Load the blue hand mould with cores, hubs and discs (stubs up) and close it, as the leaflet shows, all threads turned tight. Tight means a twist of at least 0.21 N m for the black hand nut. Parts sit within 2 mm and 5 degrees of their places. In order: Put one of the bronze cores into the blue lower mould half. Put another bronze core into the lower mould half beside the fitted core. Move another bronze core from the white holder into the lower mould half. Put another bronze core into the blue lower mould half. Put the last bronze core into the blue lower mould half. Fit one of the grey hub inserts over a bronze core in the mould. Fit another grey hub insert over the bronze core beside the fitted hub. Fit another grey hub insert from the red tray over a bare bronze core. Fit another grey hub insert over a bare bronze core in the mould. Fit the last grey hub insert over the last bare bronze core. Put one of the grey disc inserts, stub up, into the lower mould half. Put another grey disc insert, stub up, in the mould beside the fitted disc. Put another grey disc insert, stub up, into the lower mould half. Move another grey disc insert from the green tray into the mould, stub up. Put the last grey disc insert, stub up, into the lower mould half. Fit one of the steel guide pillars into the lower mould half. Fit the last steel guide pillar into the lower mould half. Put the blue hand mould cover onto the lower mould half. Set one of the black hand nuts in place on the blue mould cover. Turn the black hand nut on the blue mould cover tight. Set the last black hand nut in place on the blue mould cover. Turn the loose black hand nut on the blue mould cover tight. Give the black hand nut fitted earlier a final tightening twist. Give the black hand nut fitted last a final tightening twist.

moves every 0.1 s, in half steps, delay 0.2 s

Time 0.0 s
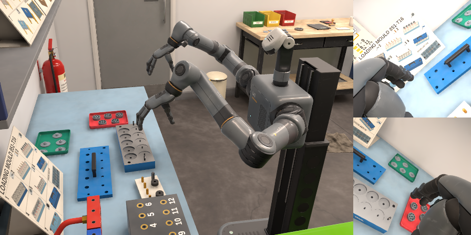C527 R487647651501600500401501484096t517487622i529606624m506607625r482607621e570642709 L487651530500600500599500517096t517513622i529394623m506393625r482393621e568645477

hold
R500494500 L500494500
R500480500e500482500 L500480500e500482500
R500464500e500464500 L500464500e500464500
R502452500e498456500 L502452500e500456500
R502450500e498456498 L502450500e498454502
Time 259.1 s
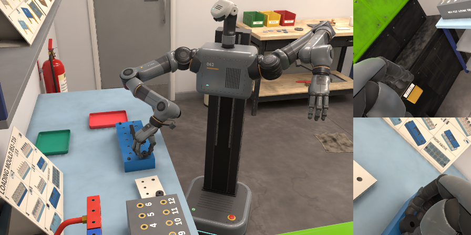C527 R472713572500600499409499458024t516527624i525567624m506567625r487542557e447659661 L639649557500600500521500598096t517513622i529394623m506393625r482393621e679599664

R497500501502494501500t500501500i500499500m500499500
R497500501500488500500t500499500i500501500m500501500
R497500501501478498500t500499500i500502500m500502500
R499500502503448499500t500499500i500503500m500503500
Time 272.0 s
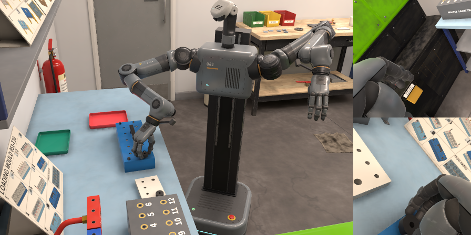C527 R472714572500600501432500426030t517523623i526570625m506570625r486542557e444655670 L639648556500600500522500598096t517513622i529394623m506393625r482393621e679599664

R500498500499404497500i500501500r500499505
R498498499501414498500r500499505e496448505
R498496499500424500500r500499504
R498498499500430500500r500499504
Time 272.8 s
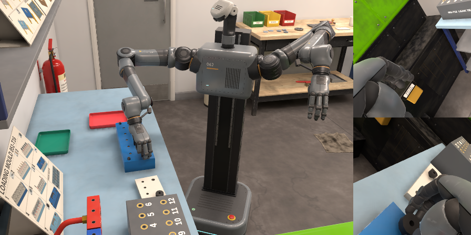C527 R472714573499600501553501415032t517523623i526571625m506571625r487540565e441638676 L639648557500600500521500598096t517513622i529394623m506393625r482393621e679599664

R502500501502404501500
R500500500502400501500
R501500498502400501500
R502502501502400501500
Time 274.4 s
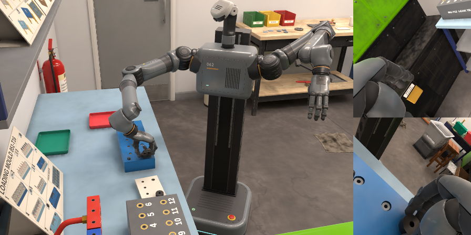C527 R472713573500600500592500539027t516525624i525569625m506568625r487540566e452651645 L639648557500600500522500598096t517513622i529394623m506393625r482393621e679599664

R498500499498554499500t502513497i500495499m500495498r500500497
R499500502498584499500t502513497m500494498e463486574
R499500502498596499500i499493499m500493498r500500497
R499500502499598497500r500500497e469466580
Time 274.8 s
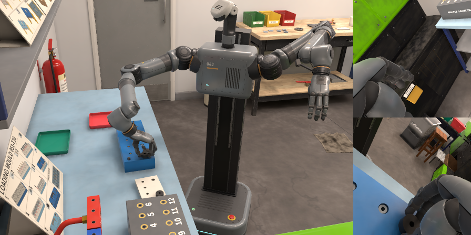C527 R472714572500600500599500517025t516526623i525568625m506567625r487540565e449650651 L639649556500600500522500598096t517513622i529394623m506393625r482393621e679599664

R500500500499596497500
R498500499500594500500r500500497
R497500501500584500500
R497500501498574499500t501512497r500501497
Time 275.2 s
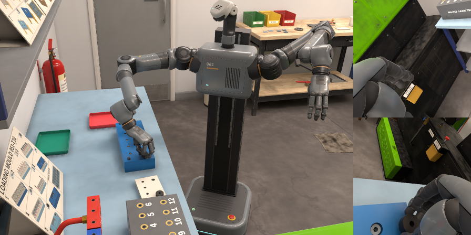C527 R472714573500600500585500447024t517527623i525568625m506567625r487540561e442643668 L639648557500600500522500598096t517513622i529394623m506393625r482393621e679599664

R500500500498570499500
R500500500498568499500
R500500500498570499500r500501498
R501500498500574500500
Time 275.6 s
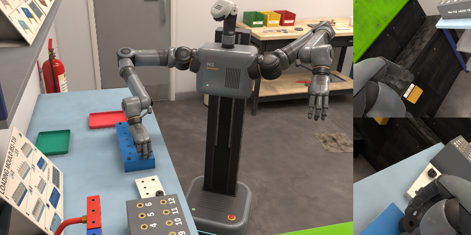C527 R472714573500600501540501408024t517527623i525568625m506566625r487541558e441638677 L639648557500600500521500598096t517513622i529394623m506393625r482393621e679599664

R501500498500586500500
R501500498498596499500
R501500498498600499500
R499500497500600500500
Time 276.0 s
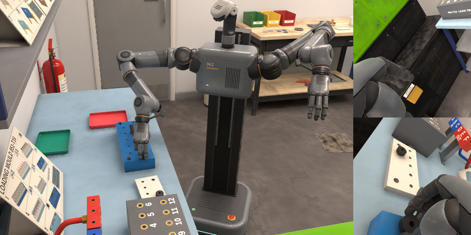C527 R472714573500600501483501401024t517527623i525568625m506567625r486542556e441644678 L639648557500600500522500598096t517513622i529394623m506393625r482393621e679599664

R499500497500600500500
R499500497500586500500
R499500497502548501500
R500500500502516501500
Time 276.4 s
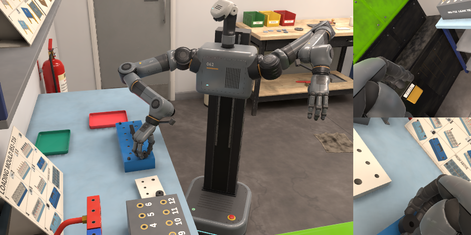C527 R472714573501600499420501440024t517526623i525568625m506566625r486542556e445657667 L639648557500600500522500598096t517513622i529394623m506393625r482393621e679599664

hold
hold
R498500499500498500500t501508499i500496499m500496499
R498500499500494500500t500502500i500499500m500499500
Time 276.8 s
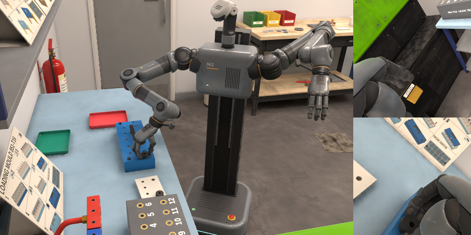C527 R472714572501600500409500459024t516526623i525567625m506566625r486542556e447660661 L639648557500600500522500598096t517513622i529394623m506393625r482393621e679599664

R500500500500490500500t500499500i500501500m500501500
R500500500500480500500i500502500m500502500
R500500500502448501500t500499500i500502500m500503500
R500500500502416501500t500498500i500503500m500503500e474452563
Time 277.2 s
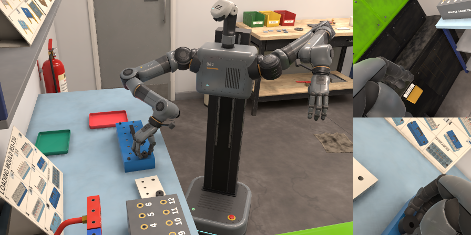C527 R472713572501600500411500455026t516524624i525568625m506567625r486542556e447660662 L639648557500600500522500598096t517513622i529394623m506393625r482393621e679599664

R499500502500402500500
R499500504500400500500
R499498502498402499500i500501500m500501500r500499502
R500500500498404499500r500499505e493444523
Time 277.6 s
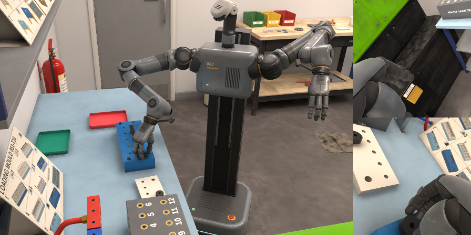C527 R472714572500600501447501415032t516522624i526571625m506570625r486542556e443651673 L639648557500600500522500598096t517513622i529394623m506393625r482393621e679599664

R500498500498414499500r500499505
R496496499500426500500r500499506
R496498499500430500500i500499500r500499505
R498500499500432500500r500499505
